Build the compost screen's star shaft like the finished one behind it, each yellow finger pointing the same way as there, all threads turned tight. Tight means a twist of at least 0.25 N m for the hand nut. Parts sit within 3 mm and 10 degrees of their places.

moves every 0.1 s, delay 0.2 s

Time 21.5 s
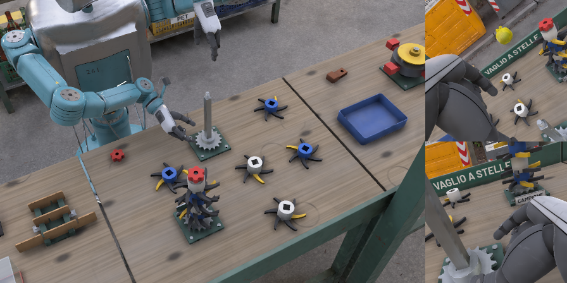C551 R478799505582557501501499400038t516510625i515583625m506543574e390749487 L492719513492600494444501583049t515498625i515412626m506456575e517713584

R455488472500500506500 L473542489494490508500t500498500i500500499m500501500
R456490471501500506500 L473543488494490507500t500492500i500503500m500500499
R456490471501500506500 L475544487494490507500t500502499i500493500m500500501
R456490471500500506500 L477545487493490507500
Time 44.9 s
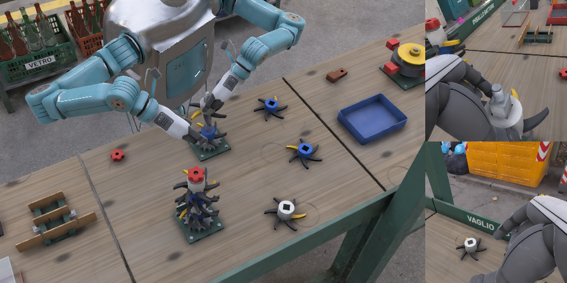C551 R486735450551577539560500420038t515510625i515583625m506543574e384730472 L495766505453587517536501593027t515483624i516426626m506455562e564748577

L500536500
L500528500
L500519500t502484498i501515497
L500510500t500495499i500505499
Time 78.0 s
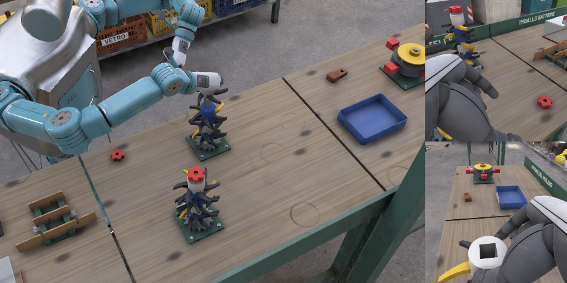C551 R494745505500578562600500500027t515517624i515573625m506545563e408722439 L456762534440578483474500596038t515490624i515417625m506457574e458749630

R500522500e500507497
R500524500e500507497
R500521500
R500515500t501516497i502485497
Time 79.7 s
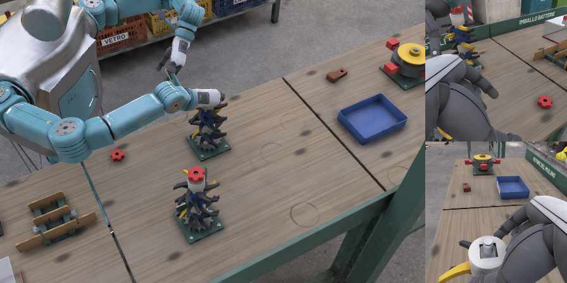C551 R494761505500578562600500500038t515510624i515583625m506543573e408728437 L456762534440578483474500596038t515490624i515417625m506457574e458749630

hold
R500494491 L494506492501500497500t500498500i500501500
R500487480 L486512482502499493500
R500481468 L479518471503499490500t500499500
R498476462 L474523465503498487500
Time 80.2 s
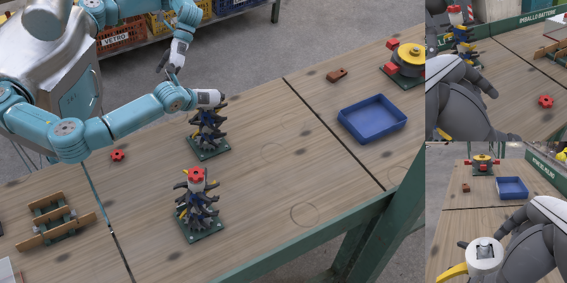C551 R494760504500578562600500500039t515510624i515583625m506544574e407728436 L455763533441579484474500596038t515490624i515417625m506457574e458749629

R487475463 L471526462504498486500
R474477467 L471526461504498485500
R463480472 L470527460504498485500
R458482476e463491472 L470527460504498485500e511497443
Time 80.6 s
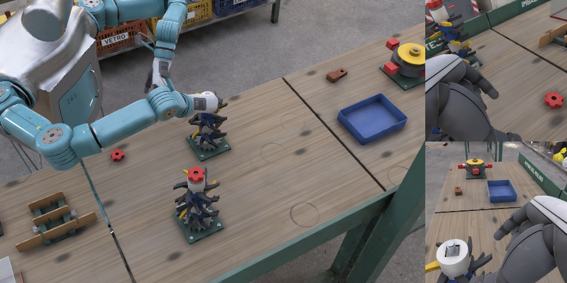C551 R492750489500578562600500500039t515510624i515583625m506544574e402727430 L445773519456589487471500596037t515489624i515418625m506457574e463750619

R456483478e462492475 L471527461504498485500
R456483479e462495478 L471527461504498485500
R458484479e461499480 L472527461504498486500
R461485480 L474525463504498487500
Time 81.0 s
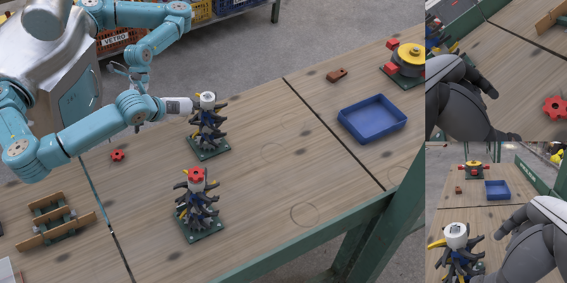C551 R473741477500578562600500500039t515510624i515583625m506544574e386723418 L432786500480598494469500595037t515489624i515418625m506457574e468749595

R468488485 L478520470503499489500
R477492490 L484514479502499492500
R488495495 L492508490501499496500
L498503497
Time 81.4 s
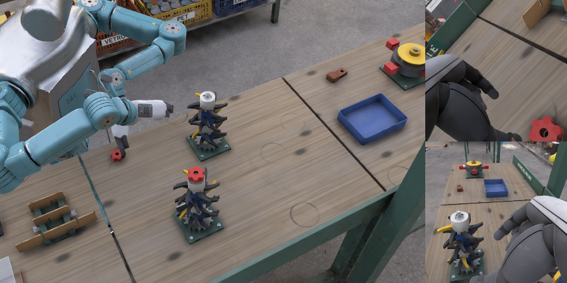C551 R457735469501578562600500500039t515510624i515583625m506544574e371723411 L422796486498600499467500594037t515489624i515418625m506457574e464750568

hold
hold
B500501499
B502507491
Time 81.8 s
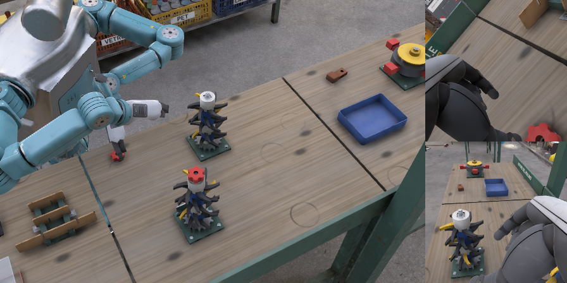C551 R456734468500578562600500500039t515510624i515583625m506544574e369723410 L421798485500600500466500594037t515489624i515418625m506457574e462751563

B504519475
B507531459
B510541446
B512547438
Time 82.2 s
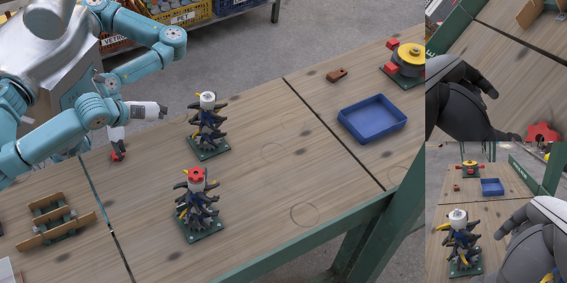C551 R454735467503578562600500495039t515510624i515583625m506544574e366723413 L421798485500600500471500596037t515489624i515418625m506457574e465751562

B513549435
B513547437
B511541445
B508532457
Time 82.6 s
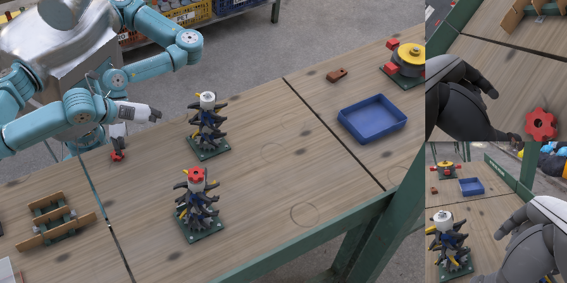C551 R451734465515578560597500476039t515510624i515583625m506544574e354724427 L422798489500600500490500599037t515489624i515418625m506457574e478751556

B505520472
B502508488
hold
hold
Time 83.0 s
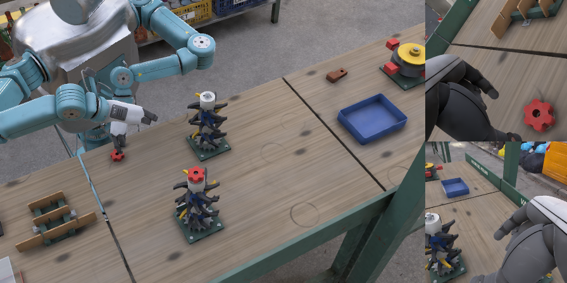C551 R449734464522578558594500465039t515510624i515583625m506544574e348724440 L423798491500600500501500600037t515489624i515418625m506457574e488751550

hold
hold
hold
hold
L497506500
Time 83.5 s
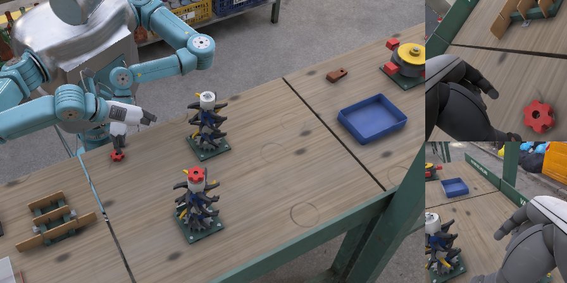C551 R449735464522578558594500465039t515510624i515583625m506544574e347723440 L422798491500600500501500600037t515489624i515418625m506457574e488751550

L493514500
L490520500
L489523500t500498500i500503500
L490522501t500496500i500505500
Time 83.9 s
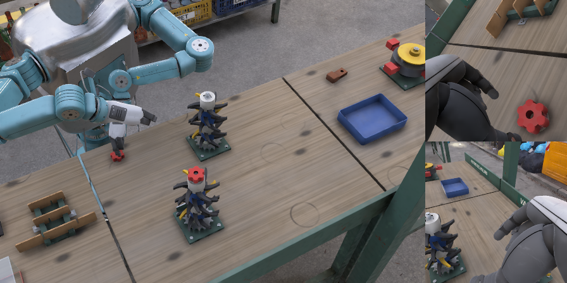C551 R449735464522578558594500465039t515510624i515583625m506544574e347723440 L420801491500600500501500600037t515489624i515418625m506457574e487753549

L493520501t500496500i500505500
L495516500t500496500i500505500
L497511500t500496500i500505500
L499506500t500496500i500505500
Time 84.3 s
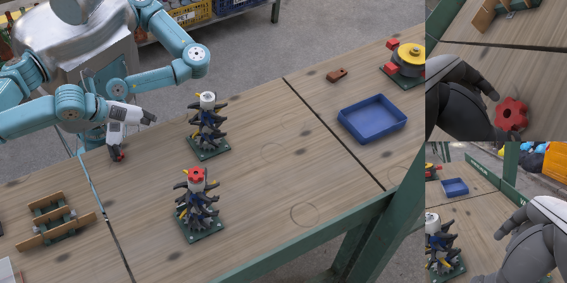C551 R449735464522578558594500465039t515510624i515583625m506544574e347723440 L417811491500600500501500600031t515486624i515423625m506457574e484759548

Lt500496500i500505500
Lt500496500i500505500
Lt500496500i500505500
Lt500500499i500501500
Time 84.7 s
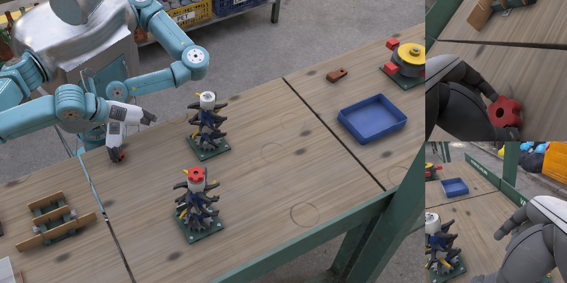C551 R449735464522578558594500465039t515510624i515583625m506544574e347723440 L416813491500600500501500600024t515482624i515428625m506457574e483761548

Lt500493499i501507499m500500499
Lt501485497i502514496m500500497
Lt502480496i503519495
Lm500500497
Lt501480496i502519495m500500497
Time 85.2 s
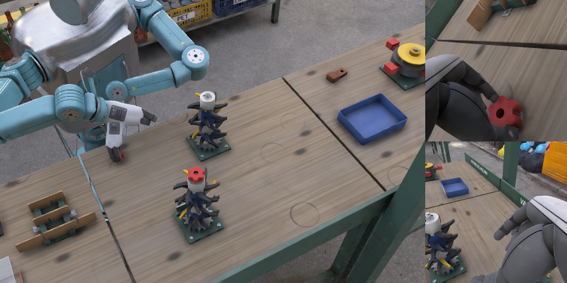C551 R449735464522578558594500465039t515510624i515583625m506544574e347723440 L416813491500600500501500600020t515479624i515431625m506457573e483761548

Lm500500497
L499500500t502481495m500500497
hold
Lt502481495i503519494m500500497
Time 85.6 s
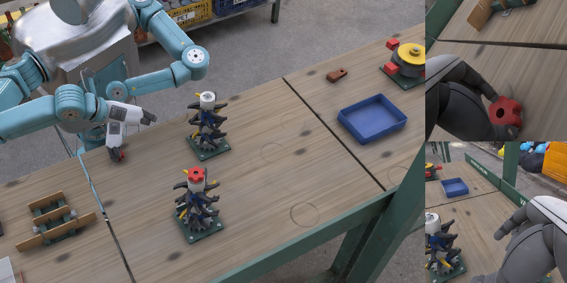C551 R449735464522578558594500465039t515510624i515583625m506544574e347723440 L416813491500600500501500600019t515478624i515432625m506457569e483761548

hold
Lm500500497
L500493500e500493498
L500482500500499500500e500486496
